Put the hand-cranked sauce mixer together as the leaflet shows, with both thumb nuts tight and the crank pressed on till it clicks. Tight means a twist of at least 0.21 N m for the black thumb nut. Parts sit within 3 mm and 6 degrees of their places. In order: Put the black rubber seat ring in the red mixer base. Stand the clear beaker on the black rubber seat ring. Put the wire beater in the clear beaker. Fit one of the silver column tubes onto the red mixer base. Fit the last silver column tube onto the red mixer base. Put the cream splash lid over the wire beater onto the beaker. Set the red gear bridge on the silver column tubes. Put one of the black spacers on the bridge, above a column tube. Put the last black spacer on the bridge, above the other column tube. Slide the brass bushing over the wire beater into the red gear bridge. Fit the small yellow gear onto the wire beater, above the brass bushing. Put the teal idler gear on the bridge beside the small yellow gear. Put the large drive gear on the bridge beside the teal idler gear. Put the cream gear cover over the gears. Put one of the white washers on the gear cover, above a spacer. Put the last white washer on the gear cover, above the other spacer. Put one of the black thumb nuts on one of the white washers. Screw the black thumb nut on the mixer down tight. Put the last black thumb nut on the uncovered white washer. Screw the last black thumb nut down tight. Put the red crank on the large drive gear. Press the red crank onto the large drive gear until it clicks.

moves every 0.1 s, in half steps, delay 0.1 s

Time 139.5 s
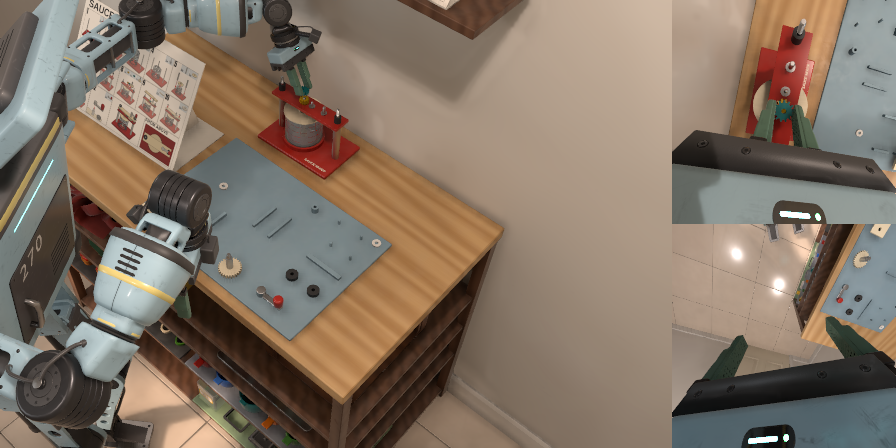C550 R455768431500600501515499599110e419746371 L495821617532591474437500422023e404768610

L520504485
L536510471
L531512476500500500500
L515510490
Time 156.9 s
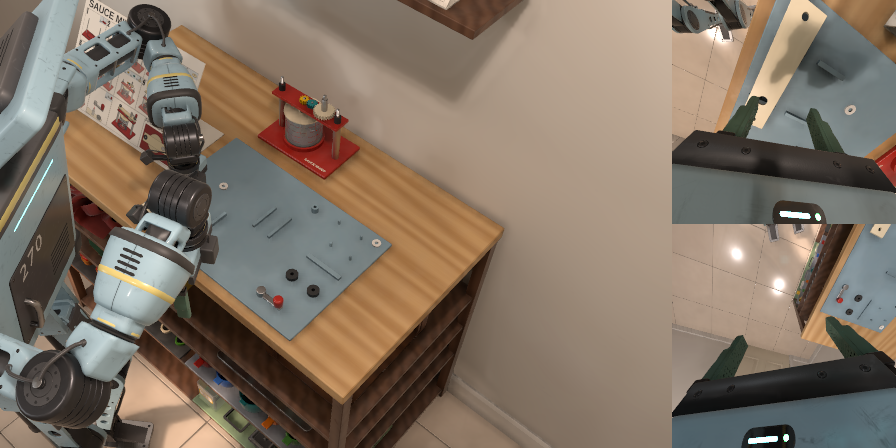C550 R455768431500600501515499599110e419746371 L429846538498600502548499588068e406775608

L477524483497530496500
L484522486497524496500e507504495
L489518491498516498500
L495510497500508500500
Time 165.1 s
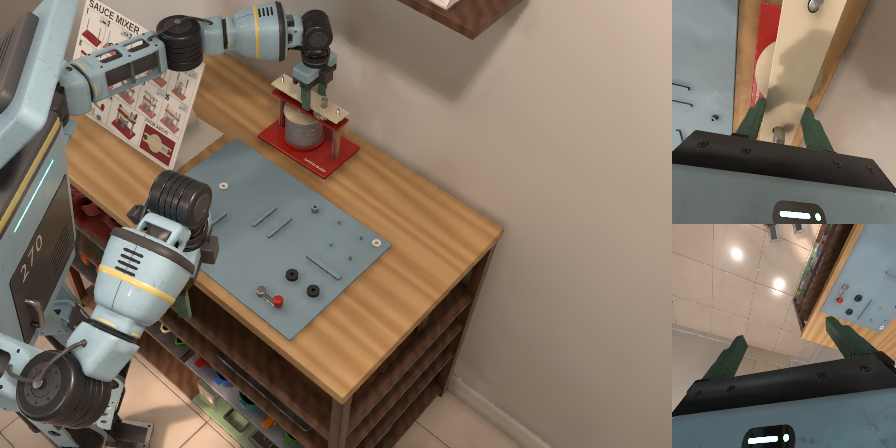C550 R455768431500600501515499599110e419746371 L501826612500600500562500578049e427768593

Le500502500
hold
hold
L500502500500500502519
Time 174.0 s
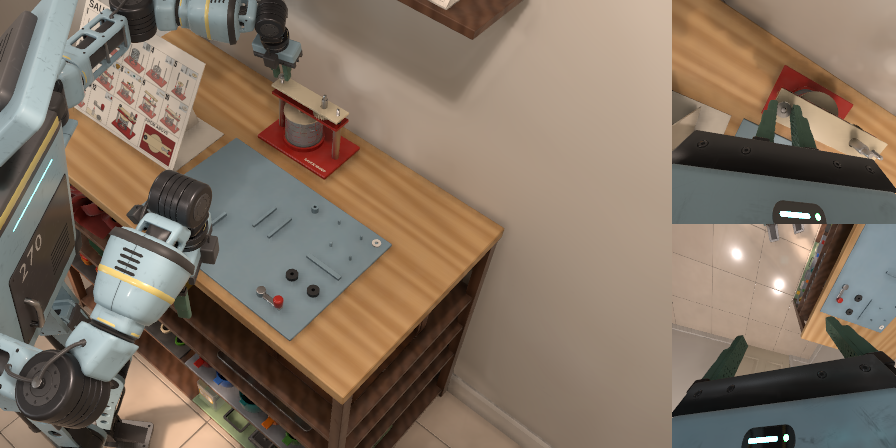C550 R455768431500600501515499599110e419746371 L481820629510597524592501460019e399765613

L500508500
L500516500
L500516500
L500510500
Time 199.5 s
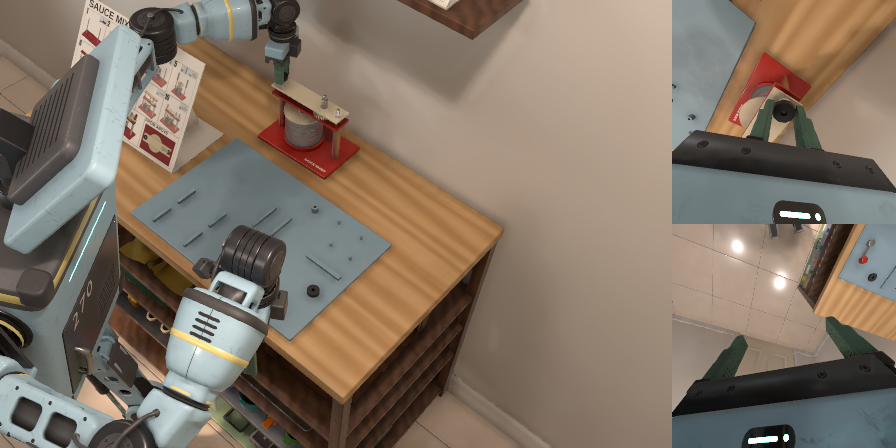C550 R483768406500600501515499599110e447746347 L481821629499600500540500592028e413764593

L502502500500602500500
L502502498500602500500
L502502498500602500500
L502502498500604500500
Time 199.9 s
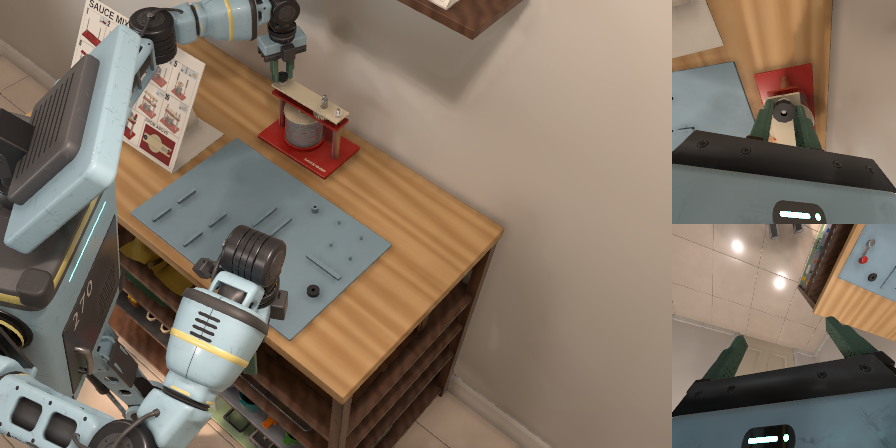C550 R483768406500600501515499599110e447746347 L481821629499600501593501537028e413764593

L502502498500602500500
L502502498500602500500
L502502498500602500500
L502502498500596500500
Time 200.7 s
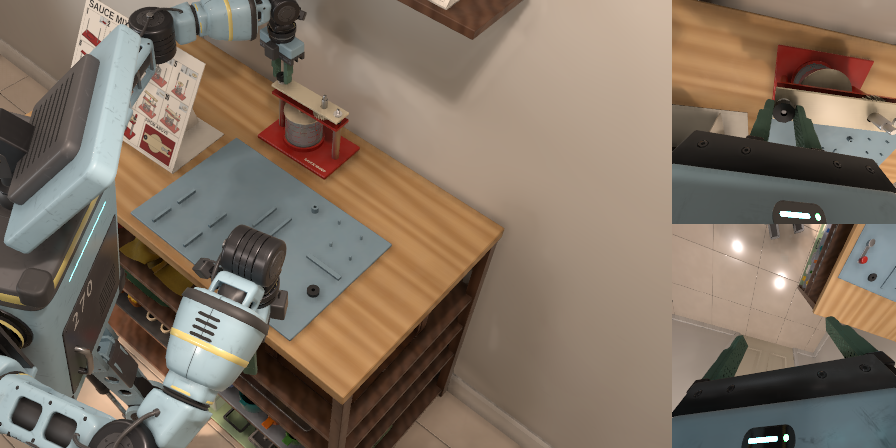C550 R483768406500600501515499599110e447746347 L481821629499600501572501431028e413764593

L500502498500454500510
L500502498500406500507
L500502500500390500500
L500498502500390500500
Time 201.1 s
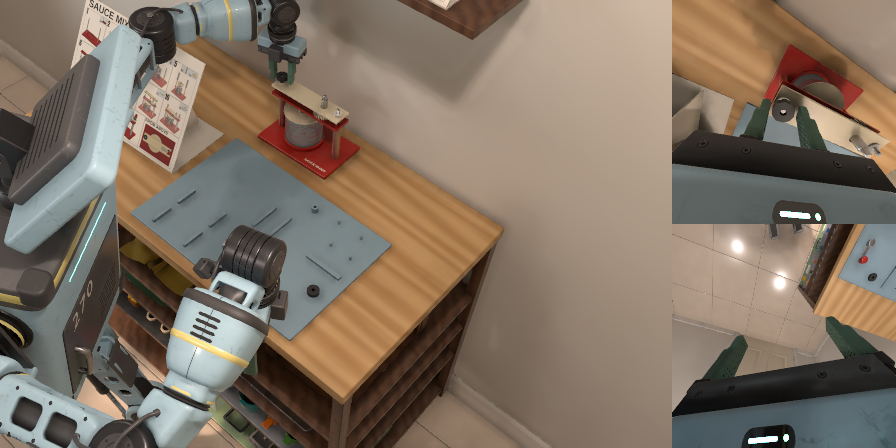C550 R483768406499600501515499599110e447746347 L481822629499600501598501479035e413764593

L500498502500390500500
L500500500500390500500
L500500500500390500500
L500500500500390500500
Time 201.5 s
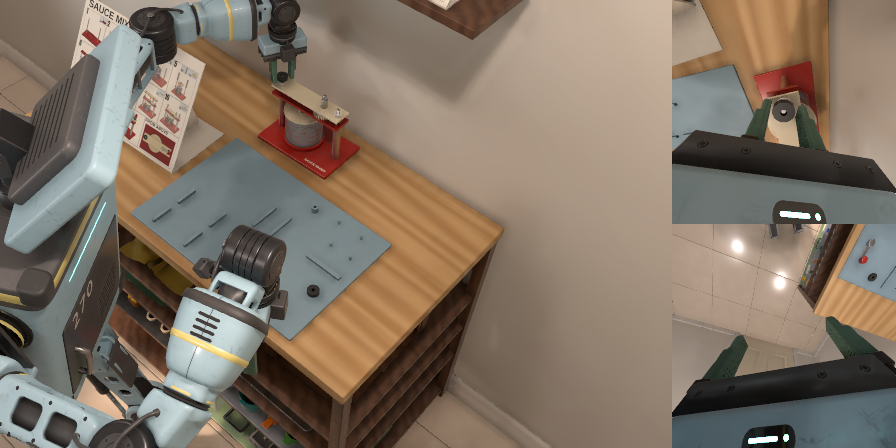C550 R483768406500600501515499599110e447746347 L481821629499600501587501550035e413764593

L500500500500390500500
L500500500500390500500
L498500500500390500500
L498502500500390500500
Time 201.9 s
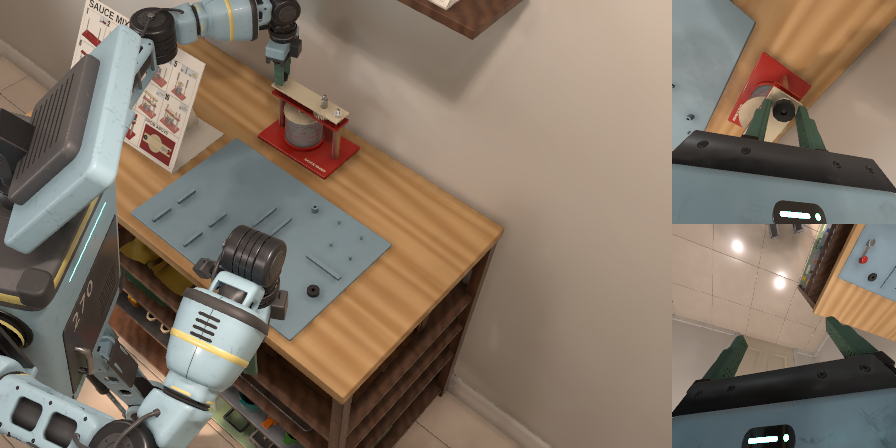C550 R483768406500600501515499599110e447746347 L481821629499600501520500598035e413764593

L500500500500390500500
L502500500500392500500
L500500500500390500500
L500500500500390498500
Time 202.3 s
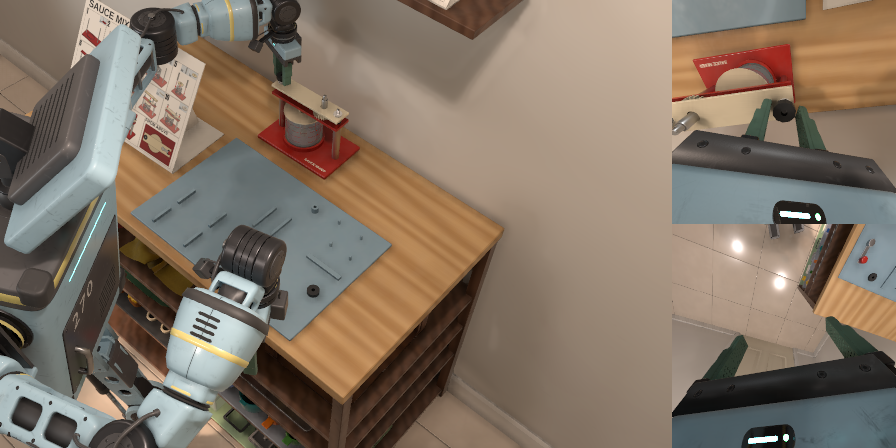C550 R483768406500600501515499599110e447746347 L481822629498600500441499581035e414764593

L500500500500392498500
L500500500500390500500
L500500500500390500500
L500500500500390500500
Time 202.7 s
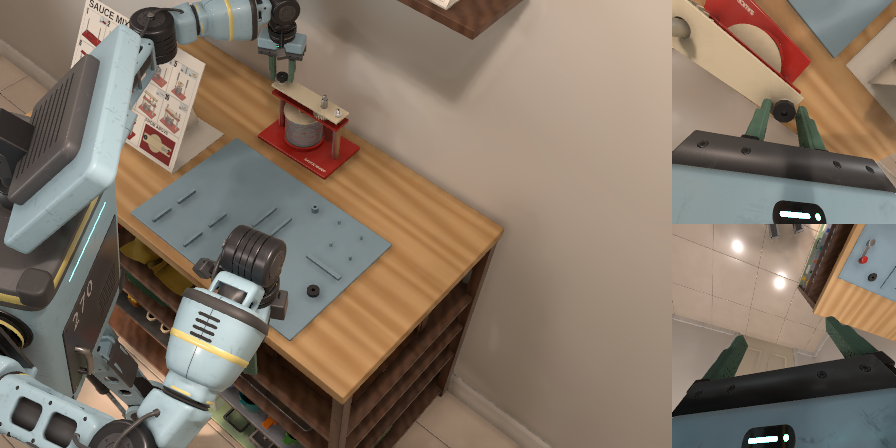C550 R483768406500600501515499599110e447746347 L481821629499600500401499510035e413764593

L500500500500390500500
L500500500500390500500
L500500500500390500500
L500500500500392500500
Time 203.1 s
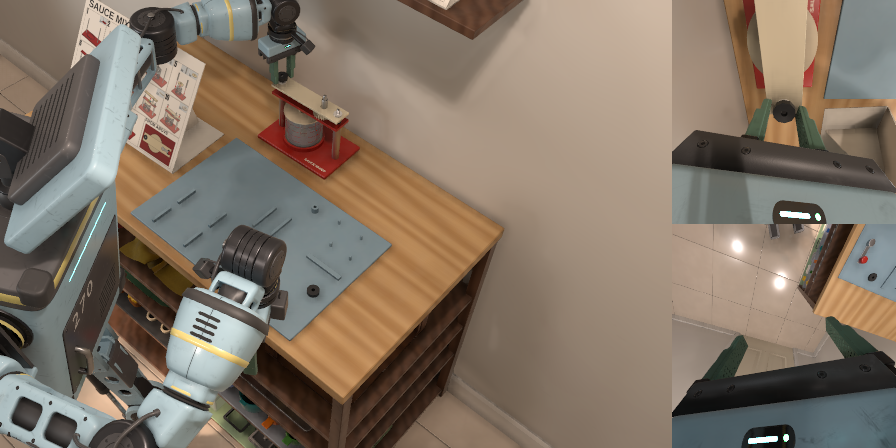C550 R483768406500600501515499599110e447746347 L481821629499600500433499425035e413764593

L500500500500392500500
L500500500500398498500
L500500500500436498500
L500500500500478500500
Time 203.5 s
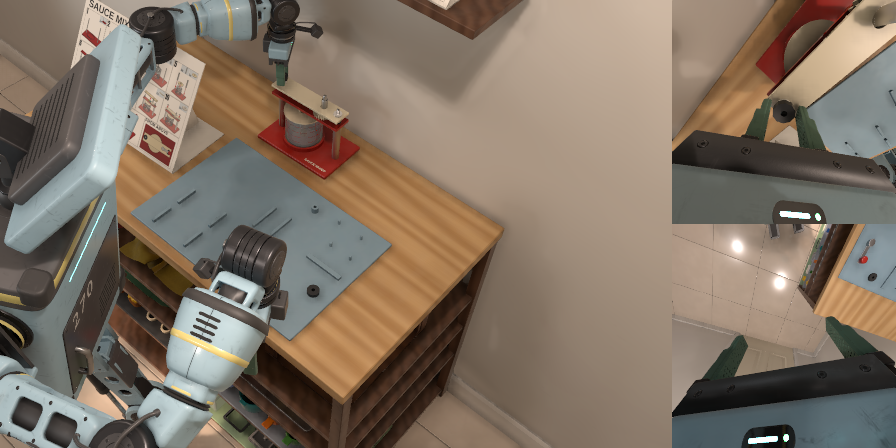C550 R483768406500600501515499599110e447746347 L481822629500600500493500400035e413764593

hold
L500500500500500500484
hold
hold
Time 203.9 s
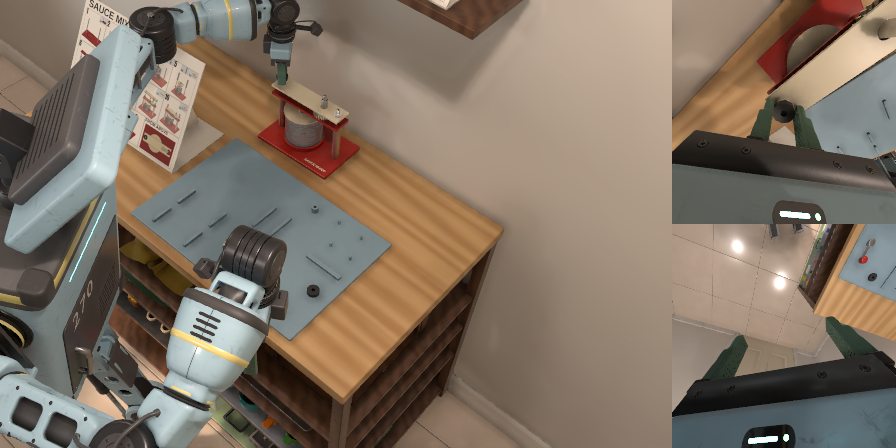C550 R483768406500600501515499599110e447746347 L481822629500600500497500400028e413764593

hold
L500500500500508500500
L500500500500548500490
L500500500500588500500
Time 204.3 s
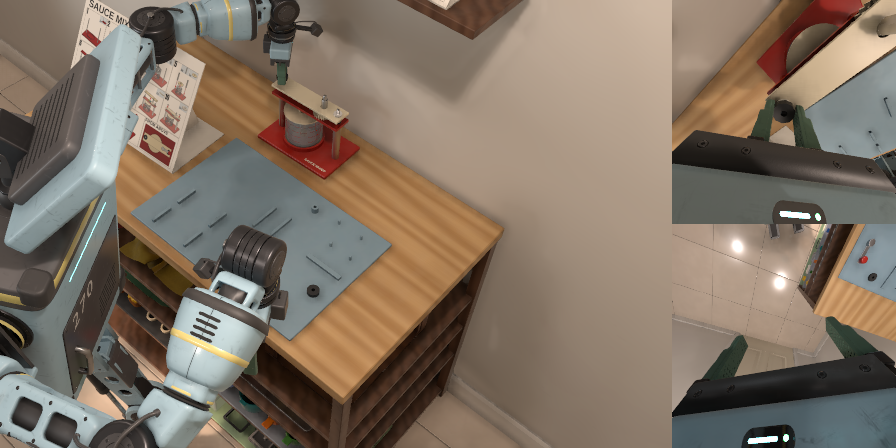C550 R483768406500600501515499599110e447746347 L481822629500600500490500401027e413764593

L500500500500606500500
L500500500500610500500
L500500500500610500500
L500500500500608500500
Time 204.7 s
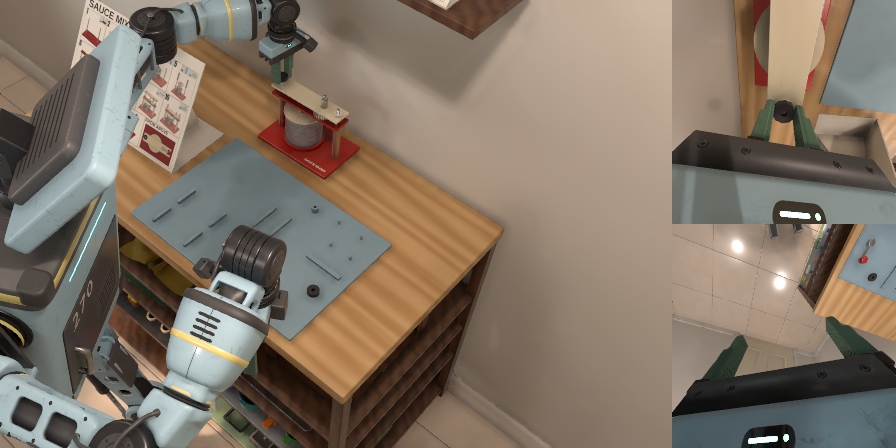C550 R483768406500600501515499599110e447746347 L481822629499600500422499438027e413764593

L500500500500610500500
L500500500500610500500
L500500500500610500500
L500500500500610500500
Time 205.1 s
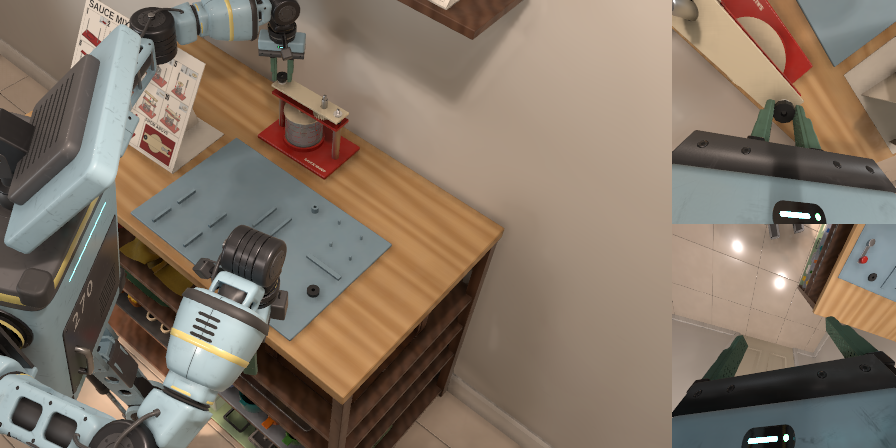C550 R483768406500600501515499599110e447746347 L481822629499600500401499516027e413764593

L500500502500610500500
L500500502500610500500
L500500500500610500500
L500500500500610500500
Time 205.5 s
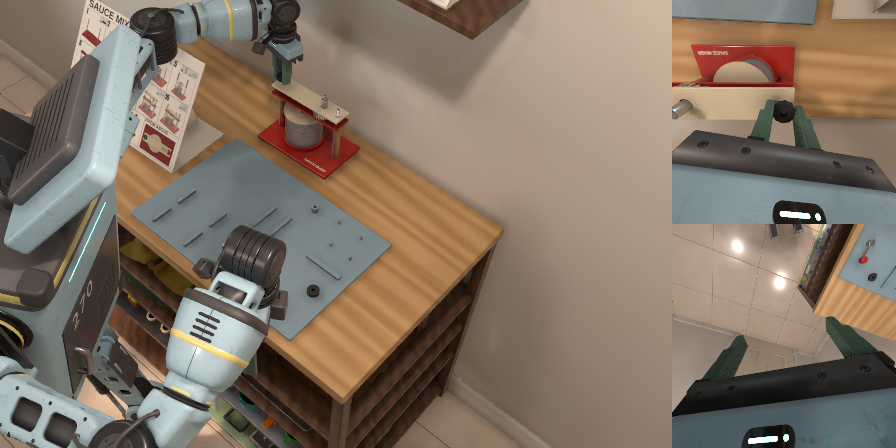C550 R483768406500600501515499599110e447746347 L481822629498600500455499589027e413764593

L500500500500610500500
L500500500500610500500
L500500500500610500500
L500500500500610500500
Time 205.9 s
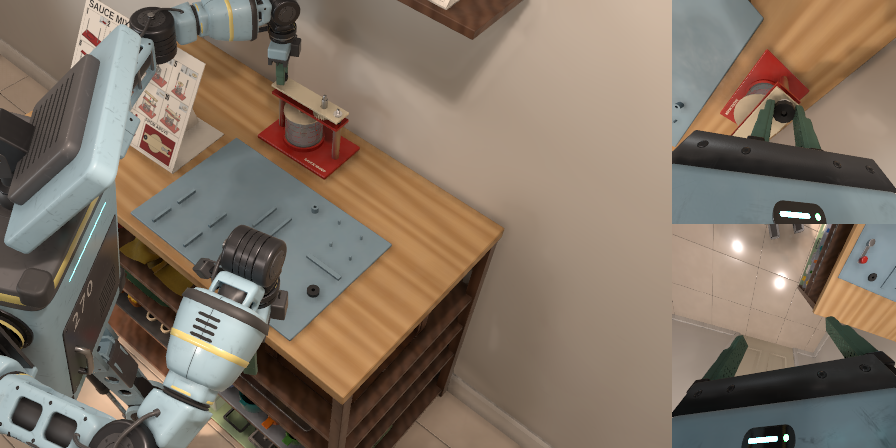C550 R483768406500600501515499599110e447746347 L481822629499600500526500596027e413764593

L500500500500610500500
L500500500500608500500
L500500500500610500500
L500500500500610500500
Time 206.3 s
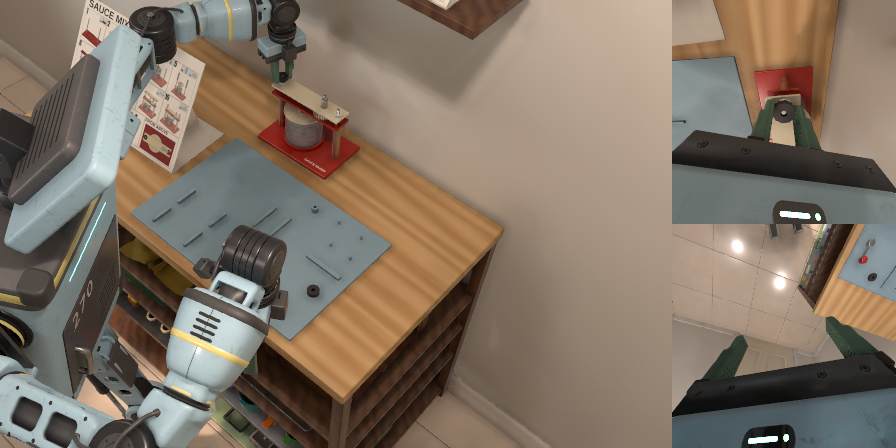C550 R483768406500600501515499599110e447746347 L481822629499600501589501545027e413764593

L500500500500610500500
L500500500500610500500
L500500500500610500500
L500500500500602500500
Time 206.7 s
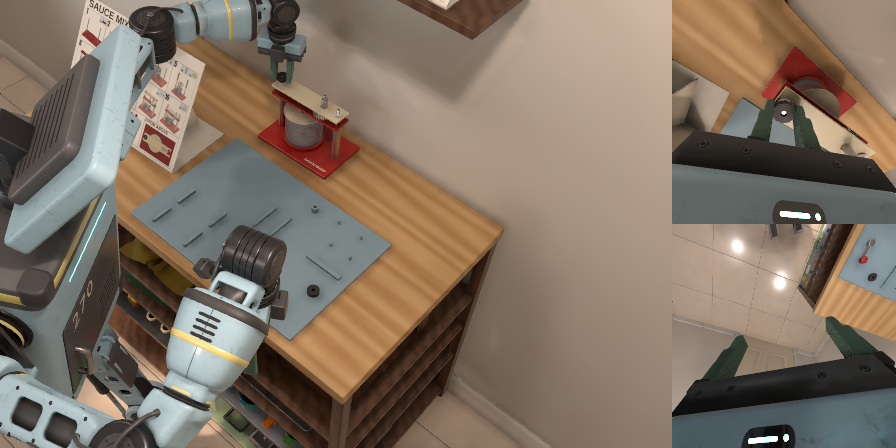C550 R483768406500600501515499599110e447746347 L481822629499600501589501454027e413764593

L500500500500562500500
L500500500500522500500
hold
hold
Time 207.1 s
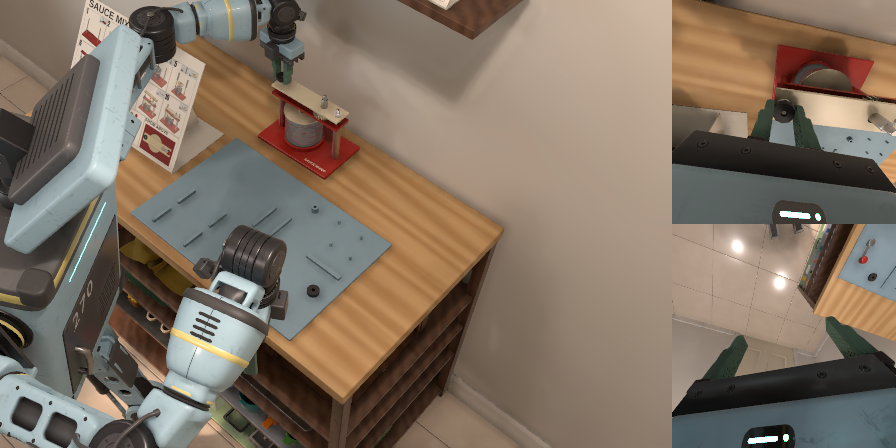C550 R483768406500600501515499599110e447746347 L481822629499600500572501431027e413764593

L500500500500452500510
L500500500500406500508
L500500500500392500500
L500500500500392500500
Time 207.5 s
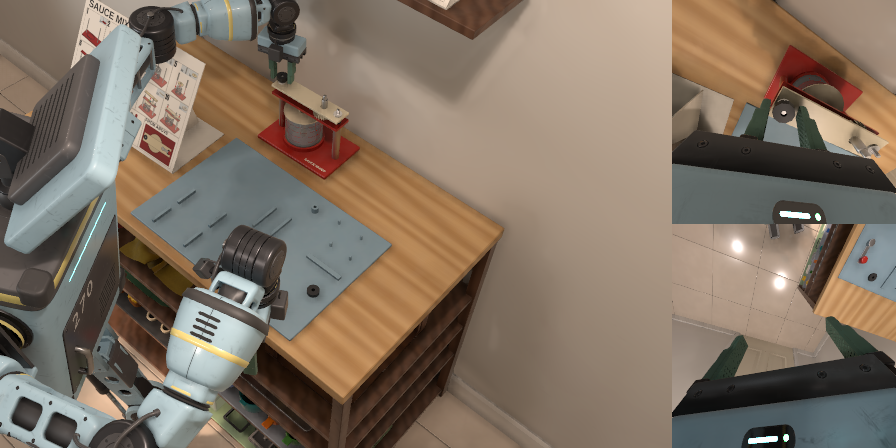C550 R483768406500600501515499599110e447746347 L481822629499600501595501470035e413764593

L500500500500390500500
L500500500500390500500
L500500500500390500500
L500500500500390500500
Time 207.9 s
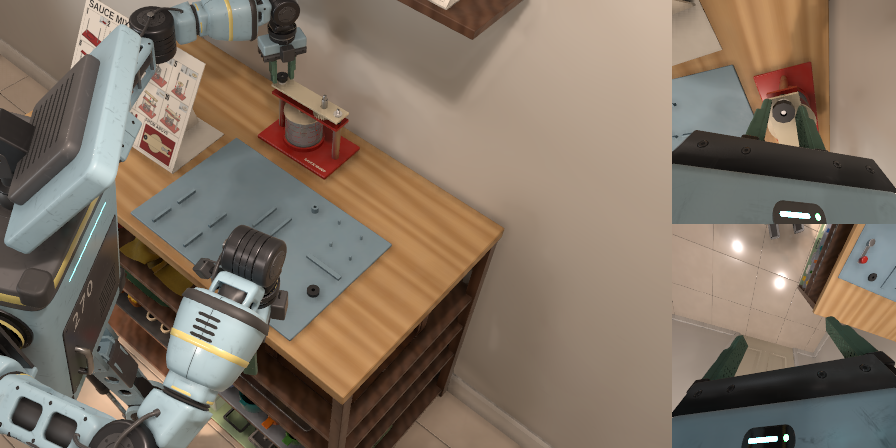C550 R483768406500600501515499599110e447746347 L481822629499600501586500550035e413764593

L500500500500390500500
L500500500500390500500
L500500500500390500500
L500500500500392500500
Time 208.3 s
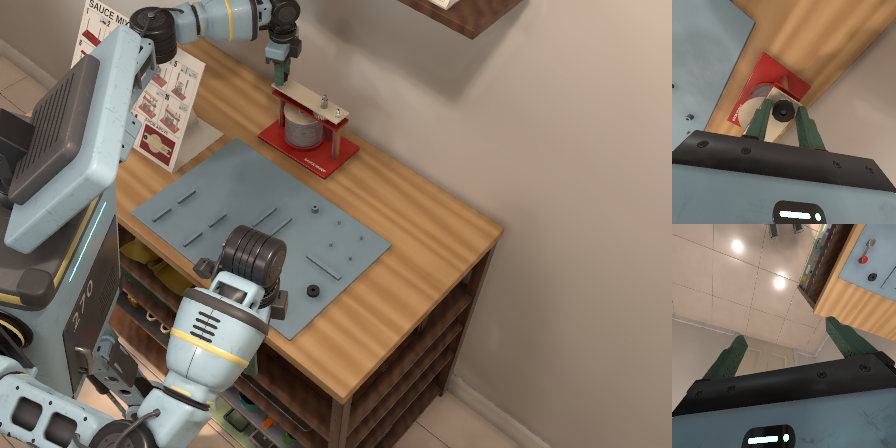C550 R483768406500600501515499599110e447746347 L481822629499600501520500598035e413764593

L500500500500392500500
L500500500500390500500
L500500500500390498500
L500500498500390498500
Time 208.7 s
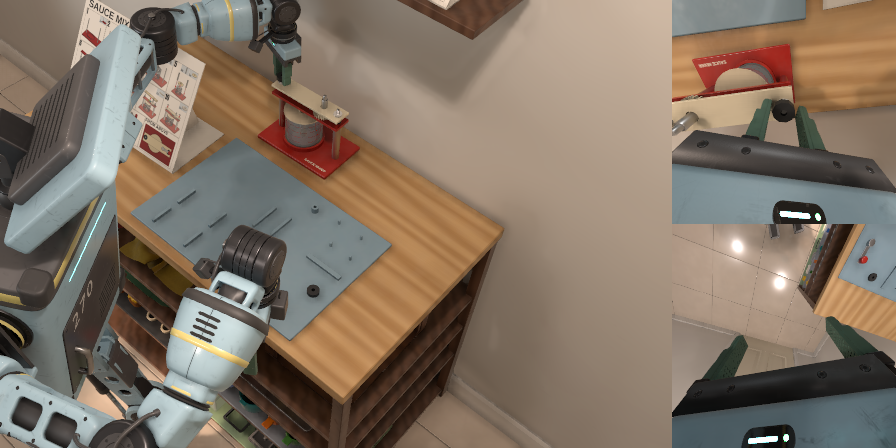C550 R483768406500600501515499599110e447746347 L481822629499600500441499581035e413764593

L500500500500390500500
L500500500500390500500
L500500500500390500500
L500500500500390500500
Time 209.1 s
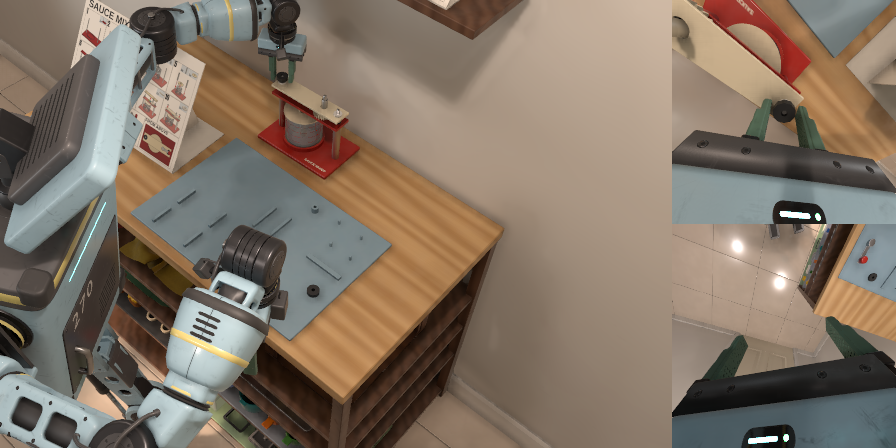C550 R483768406500600501515499599110e447746347 L481822629499600500401499510035e413764593

L500500500500390500500
L500500500500390498500
L500500500500390498500
L500498500500390500500
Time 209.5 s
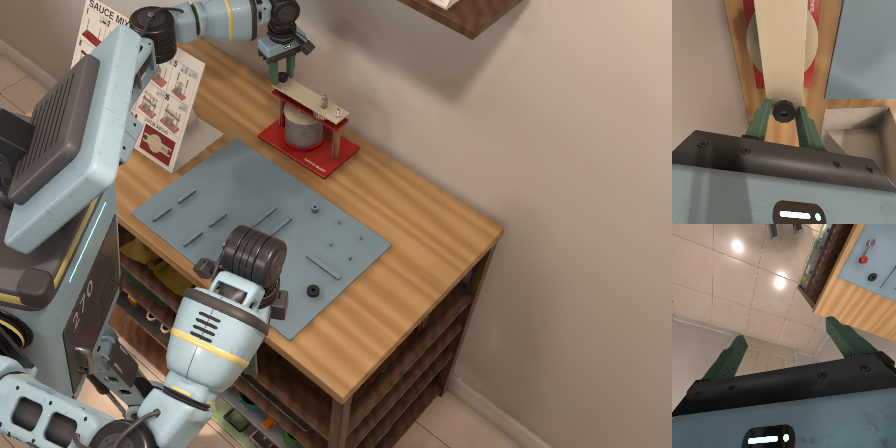C550 R483768406500600501515499599110e447746347 L481822629499600500426500433035e413764593

L500500500500390500500
L500500500500398500500
L500500500500438500500
L500500500500478500500
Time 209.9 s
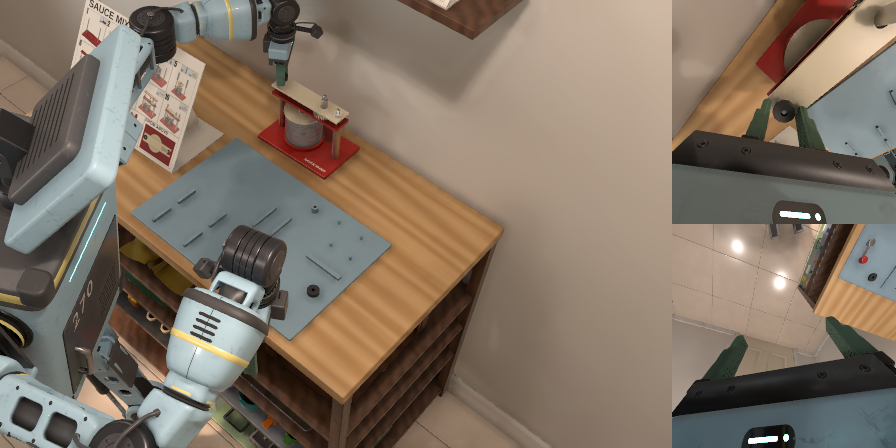C550 R483768406500600501515499599110e447746347 L481822629499600500493500400035e413764593

hold
L500500500500502500484
hold
L500500500500500500500
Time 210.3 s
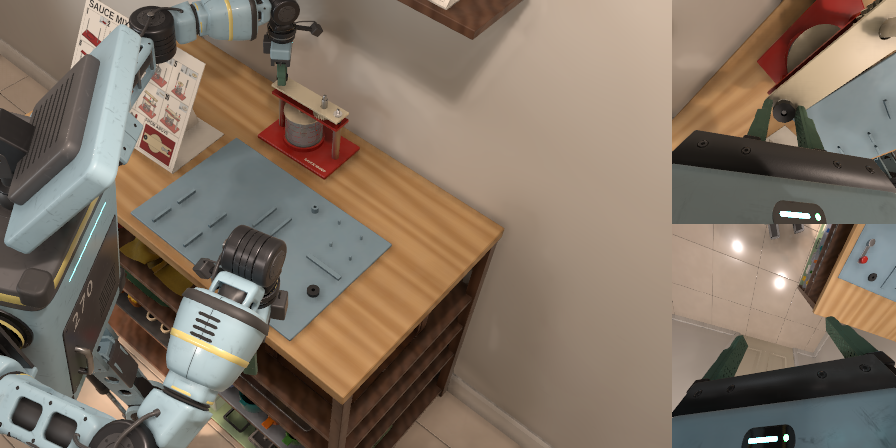C550 R483768406500600501515499599110e447746347 L481822629499600500497500400028e413764593

hold
L500500500500508500500
L500500500500546500500
L500500500500588500500
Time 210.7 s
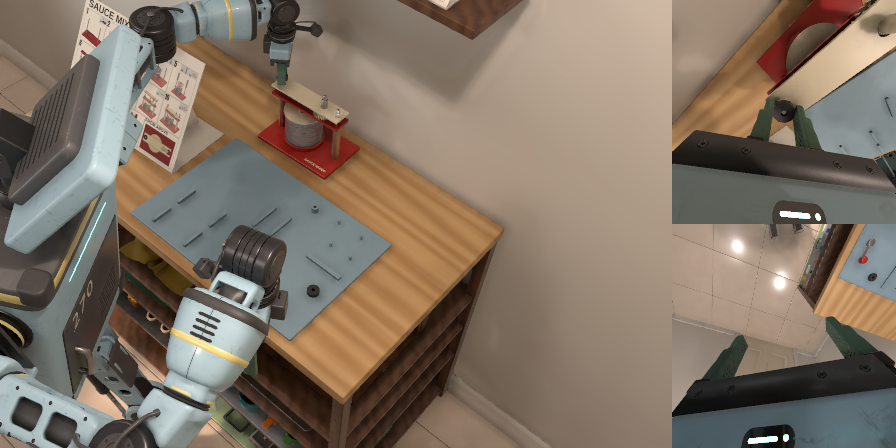C550 R483768406500600501515499599110e447746347 L481822629499600500490500401028e413764593

L500500500500606500500
L500500500500610500500
L500500500500610500500
L500500500500608500500
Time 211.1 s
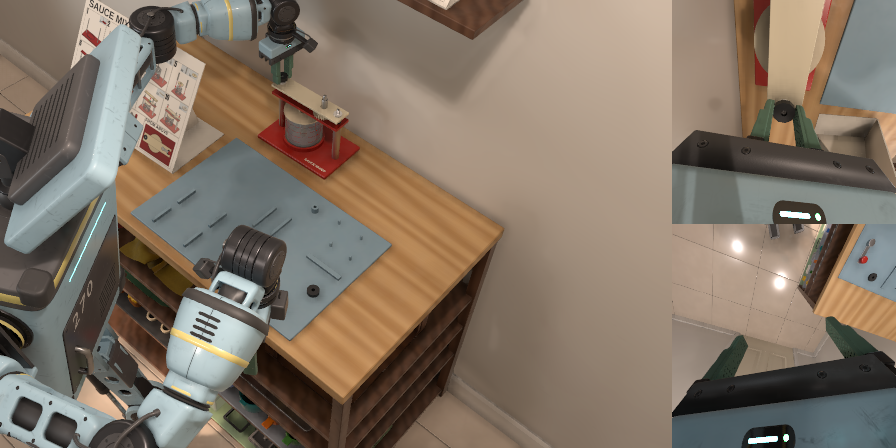C550 R483768406500600501515499599110e447746347 L481822629499600500422499438028e413764593

L500500500500610500500
L500500500500610500500
L500500500500610500500
L500500500500610500500
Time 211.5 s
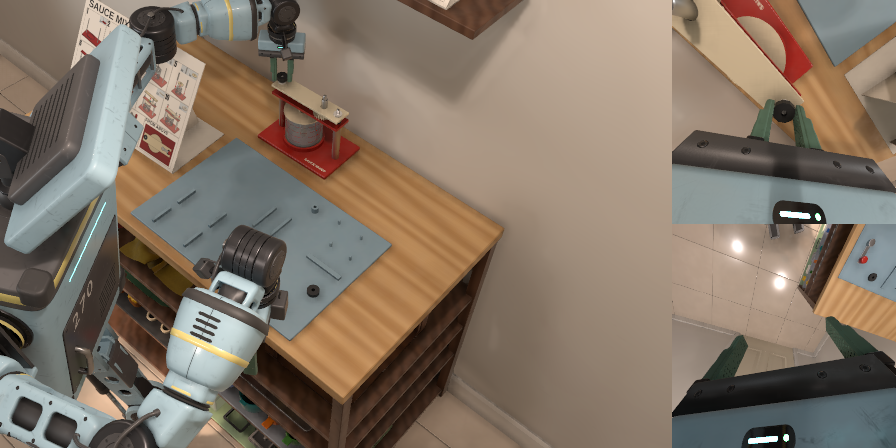C550 R483768406500600501515499599110e447746347 L481822629499600500401499516028e413764593

L500500500500610500500
L500500500500610500500
L500500500500610500500
L500500500500610500500
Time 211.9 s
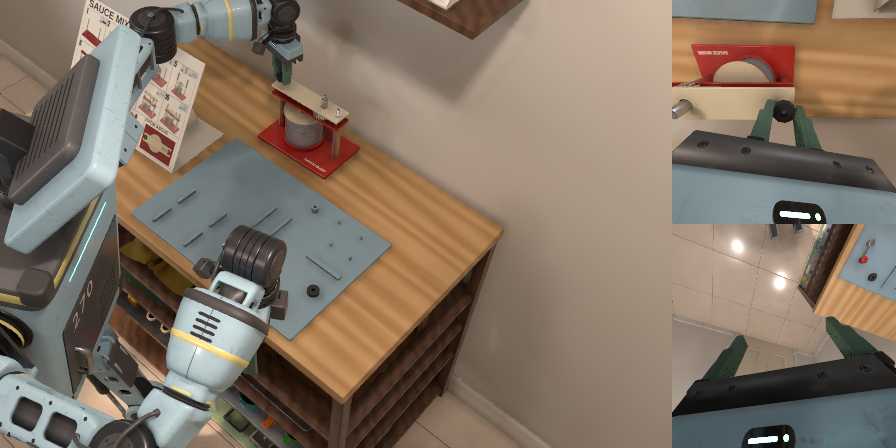C550 R483768406500600501515499599110e447746347 L481822629499600500446499584028e413764593

L500500500500610500500
L500500500502610500500
L500500500502610500500
L500500500500610500500
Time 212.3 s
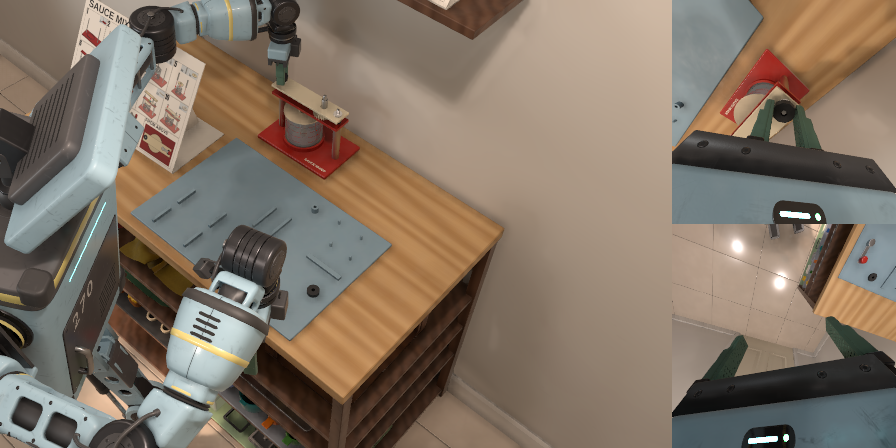C550 R483768406500600501515499599110e447746347 L481822629499600501527500596028e413764593

L500500500500610500500
L500500500500610500500
L500500500500608500500
L500500500500610500500
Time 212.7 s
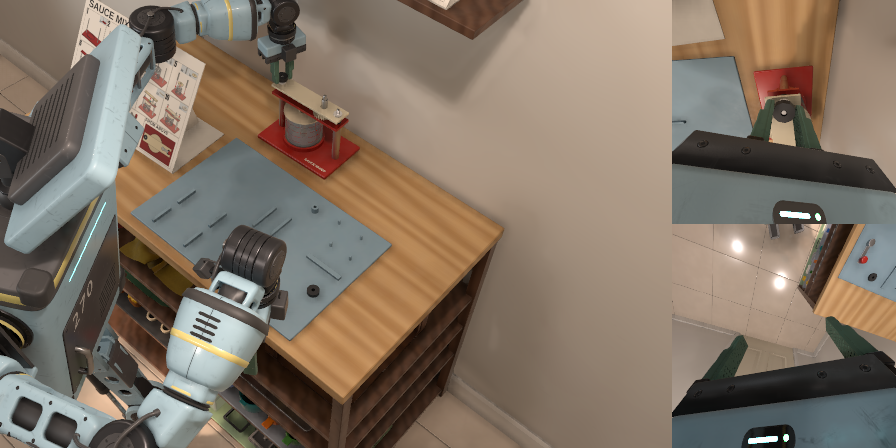C550 R483768406500600501515499599110e447746347 L481822629499600500589500545028e413763593

L500500500502610500500
L500500500502610500500
L500500500500610500500
L500500500500602500500
